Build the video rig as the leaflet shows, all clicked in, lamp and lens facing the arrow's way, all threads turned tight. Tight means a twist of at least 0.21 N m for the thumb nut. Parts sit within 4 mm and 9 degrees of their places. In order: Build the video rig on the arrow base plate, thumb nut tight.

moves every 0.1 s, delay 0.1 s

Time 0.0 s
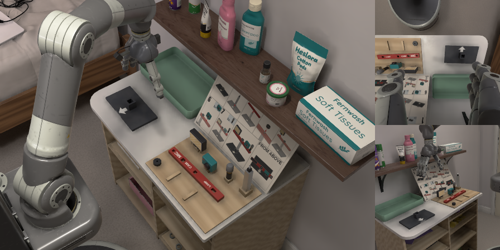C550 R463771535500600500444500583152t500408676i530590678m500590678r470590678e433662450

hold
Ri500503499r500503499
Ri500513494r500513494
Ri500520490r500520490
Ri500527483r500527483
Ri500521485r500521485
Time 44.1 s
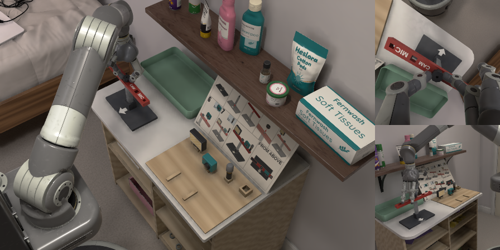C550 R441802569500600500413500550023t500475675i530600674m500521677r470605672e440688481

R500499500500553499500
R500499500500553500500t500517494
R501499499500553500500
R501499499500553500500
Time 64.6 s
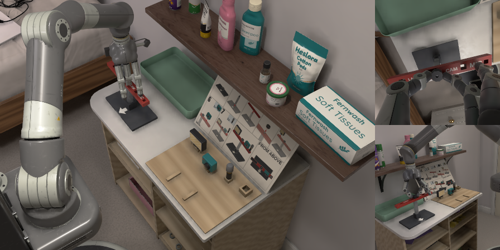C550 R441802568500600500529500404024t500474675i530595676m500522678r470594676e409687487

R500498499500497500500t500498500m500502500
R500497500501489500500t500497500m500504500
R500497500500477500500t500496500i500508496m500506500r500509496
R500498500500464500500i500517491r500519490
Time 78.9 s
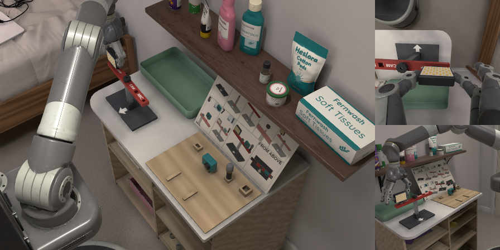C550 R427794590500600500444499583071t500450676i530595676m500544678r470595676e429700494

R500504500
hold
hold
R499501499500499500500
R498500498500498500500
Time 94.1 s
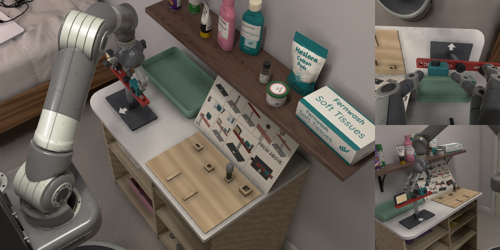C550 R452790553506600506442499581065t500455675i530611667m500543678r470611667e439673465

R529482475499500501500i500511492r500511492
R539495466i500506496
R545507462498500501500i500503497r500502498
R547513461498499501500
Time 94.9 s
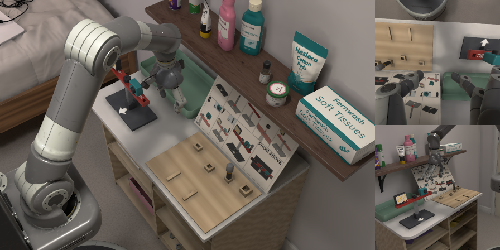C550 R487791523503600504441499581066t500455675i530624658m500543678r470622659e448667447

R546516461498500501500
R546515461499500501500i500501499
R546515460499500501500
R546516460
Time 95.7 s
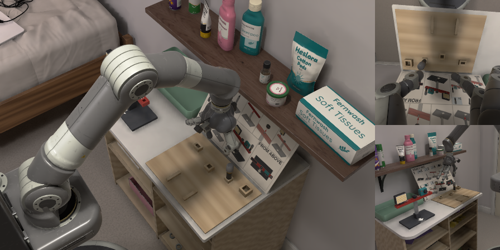C550 R527805488500600500440500580066t500455675i530623658m500543678r470622659e468675435

R523518480
R511517490
R504510497
hold
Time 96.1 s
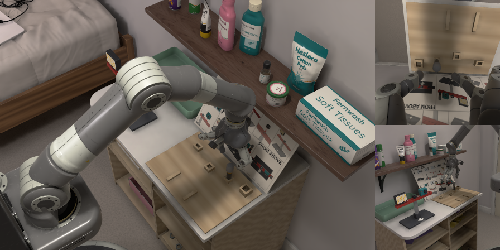C550 R536812480500600500440500580066t500454675i530623658m500543678r470622659e475681433

R500499500500500500500
hold
hold
R499502500t500504501i500501499m500496500r500503498
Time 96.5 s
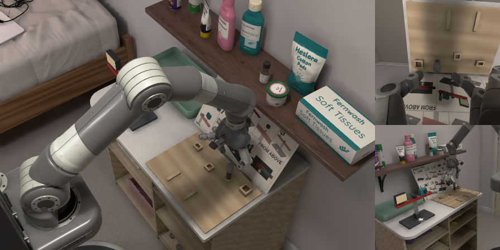C550 R536812480500600500440500580066t500454675i530623658m500543678r470622659e475681433

R499503500t500505501m500495500
R499503500m500495500
R500503500t500505500i500502498m500494500
R500507500t500505500m500494500
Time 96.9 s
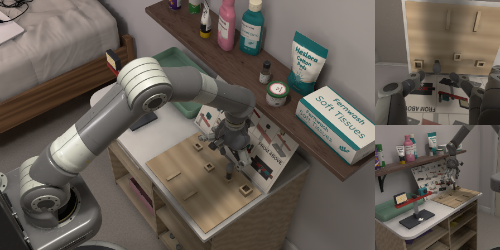C550 R536814480500600500440500580057t500459676i530622659m500539678r470624657e476682433

R500511500t500506500m500494500
R500516500t500506500m500494500
R500518499t500506500m500494500
R500516500t500506500m500494500
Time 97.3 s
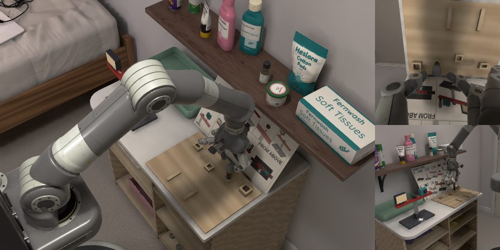C550 R536819480500600500440500580043t500465676i530622659m500531678r470625657e478684434

R499512500t500506500m500494500
R499506500t500506500m500494500
R500502500t500506500m500494500
R500500500t500506500m500494500
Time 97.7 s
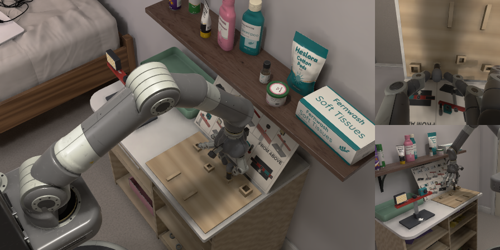C550 R536824480500600500440500580029t500472676i530622659m500524678r470625657e480687435

Rt500506500m500494500
Rt500501499m500498499
Rt500511495i500501499m500481492r500497503
Rt500522490i500497502m500465482r500493506
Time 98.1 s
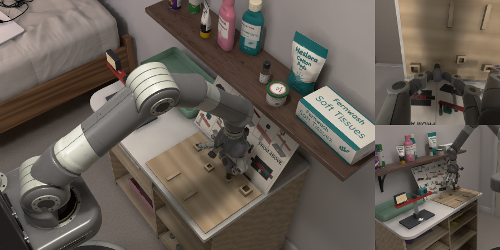C550 R536824480500600500440500580023t500475676i530622659m500521679r470624657e480687435

Rt500530486i500494505m500456474r500493506
Ri500493506r500492506
Ri500494504r500492506
Ri500495503r500492506
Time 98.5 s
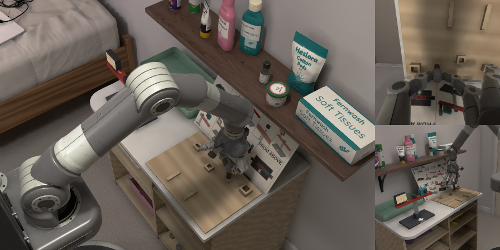C550 R536824480500600500440500580019t500477675i530613667m500519677r470616664e480687435

R500498500i500495503r500492505
R500488500i500493504r500492505
R497477502i500492504r500492505
R487471510i500493504r500492505
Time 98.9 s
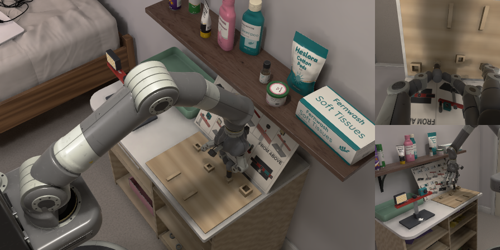C550 R536820480500600500440500580019t500477675i530605671m500519677r470606671e479686434

R476472520i500494503
R464475529i500494503
R457478535500501501500
R454479537
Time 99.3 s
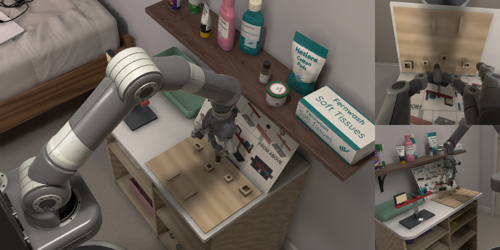C550 R523808490500600500440500580019t500477675i530597675m500519677r470599675e470677436

R454480537501501501500
R454479537
R454479537
R454480537501500501500
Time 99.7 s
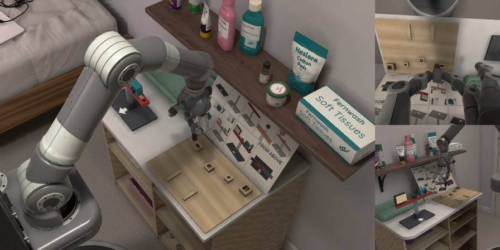C550 R503799507500600502441499581019t500477675i530596676m500519677r470599675e459671441

R455480537
R455479537500501501500
R454480537501501501500
R454480537
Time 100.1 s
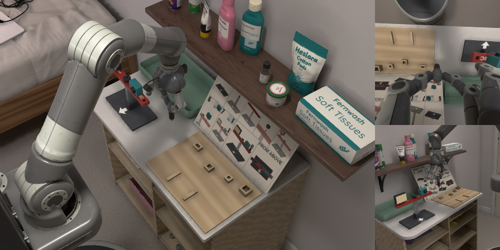C550 R482790524499600502442498581019t500477675i530596676m500519677r470599675e449667446

R456480536
R461484532500500501500
R467491526
R478501517501500501500
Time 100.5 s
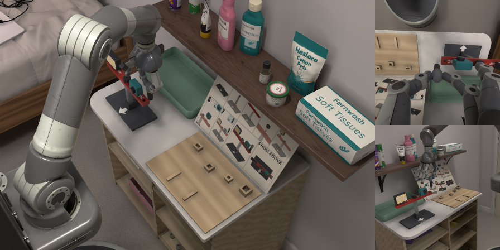C550 R464782539498600503442497582019t500477675i530596676m500519677r470599675e443667452

R488508510
R496506504
hold
hold
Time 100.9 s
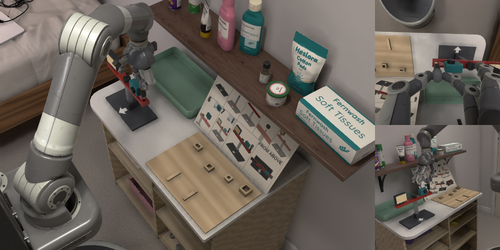C550 R459784543498600503442496582019t500477675i530596676m500519677r470599675e442668456

R500500500
hold
R500501500
R500502499500501499500
R499503498
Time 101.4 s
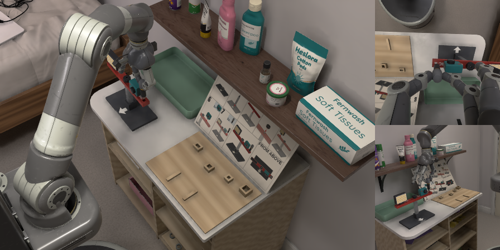C550 R459785543498600504442496582019t500477675i530596676m500519677r470599675e442668456

R499503499
R500503500
R500505500
R500506500
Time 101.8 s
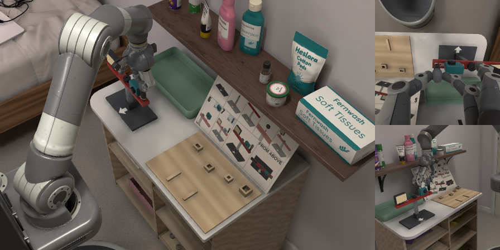C550 R459786543499600504443496582019t500477675i530596676m500519677r470599675e442668456

R500507500
R500509499
R500511499499500500500
R500512499
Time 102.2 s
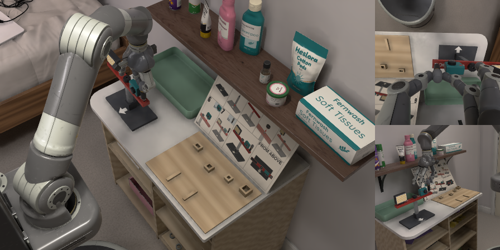C550 R459787543499600504443496582018t500478674i530596676m500520677r470599675e442669457

hold
hold
R500505500
R500499500
R500494500
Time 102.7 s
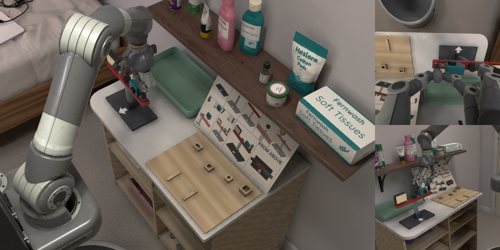C550 R459787543499600503443497582018t500478674i530596676m500520677r470599675e442669457

R500490499
R500491499
hold
hold
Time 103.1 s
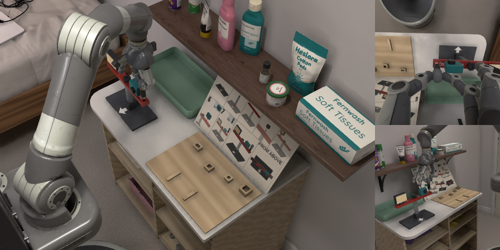C550 R459784543499600503443497582019t500478674i530596676m500520677r470599675e441668456

hold
R500501499500500499500
R500503499501500499500
R500504500
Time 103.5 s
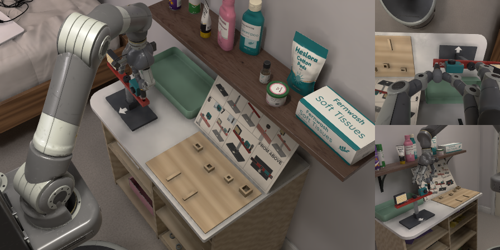C550 R459785543499600503443497582019t500478674i530596676m500520677r470599675e441668456

R500504500
R500505500
R500506499
R500506499
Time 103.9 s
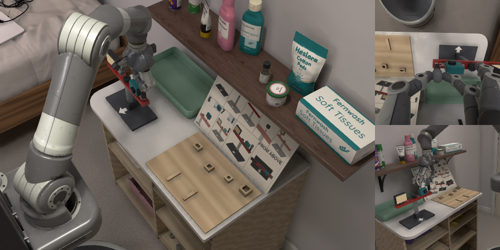C550 R459786543500600504443497582019t500478674i530596676m500520677r470599675e441668456

R500507500
R500507500
R500507500
hold
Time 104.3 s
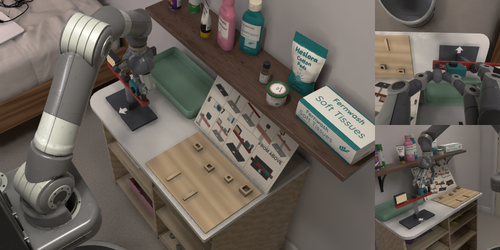C550 R459790543499600504443497582019t500478674i530596676m500520677r470599675e442669457

hold
hold
R500504500
R500507499
R500509499
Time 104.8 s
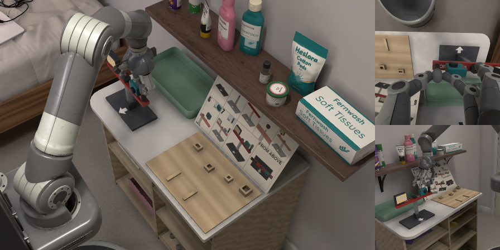C550 R459790543500600504443497582019t500478674i530596676m500520677r470599675e442669458

R500511500
R500511500
R499512500
R499511500
R499510500
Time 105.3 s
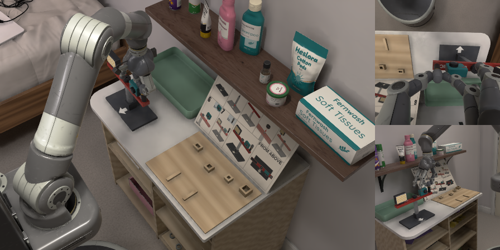C550 R459791542500600504443496582018t500478674i530596676m500520677r470599675e442670458

R499506500
R499502500
R499499500
R499497500
R500497500
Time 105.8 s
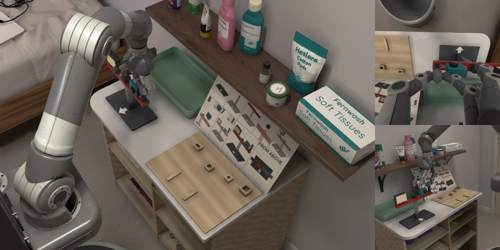C550 R459790543500600504443497582019t500478674i530596676m500520677r470599675e442669457

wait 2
Rt500515494i500499500m500476490
Rt500501500i500499500m500499500
Rt500499500i500501500m500501500
Rt500498500i500501500m500502500
Rt500497499m500502499
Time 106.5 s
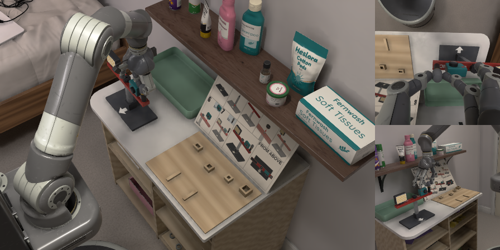C550 R459790543499600504443497582023t500476675i530596676m500522678r470599675e442669457

R500498499t500492500i500508496m500508500r500507496
R500489499t500482500i500516490m500517500r500514491
R498479498t500485501i500516490r500515490
R490472493i500516489m500510500r500514490
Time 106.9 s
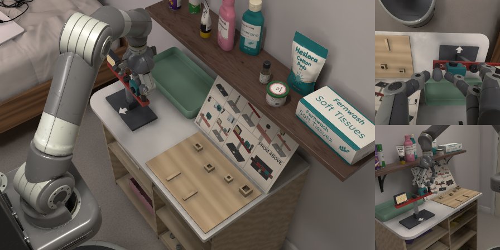C550 R459788542500600504443497582039t500468675i530604672m500530678r470605671e442668456

R481471487i500512491r500513490
R473475481i500510492
R469481477r500506495
R473488480i500504497m500501500
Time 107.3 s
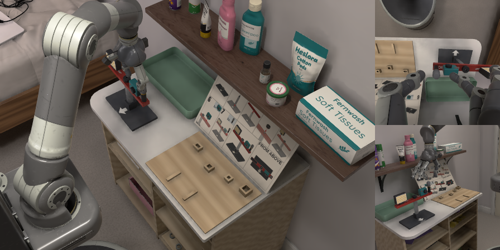C550 R451776537500600504443496582058t500458676i530621660m500540678r470622659e434662448

R481494486
R491499494
hold
R500500500
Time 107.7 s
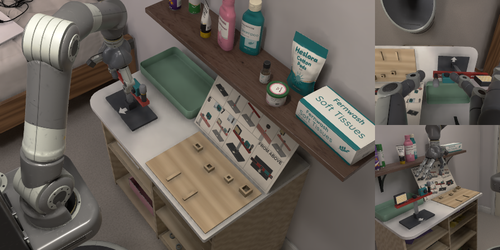C550 R443772531500600504443496582059t500458676i530625657m500540678r470624657e428658441

hold
hold
hold
hold
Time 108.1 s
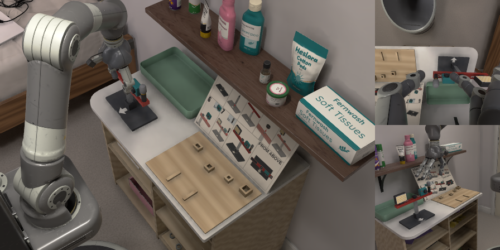C550 R442772531500600504443497582059t500458676i530625657m500540678r470624657e428658442

hold
hold
hold
hold
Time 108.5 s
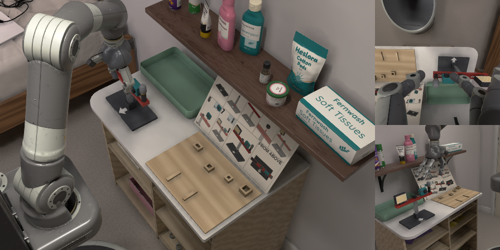C550 R442772531500600504443497582059t500458676i530625657m500540678r470624657e428658442

done
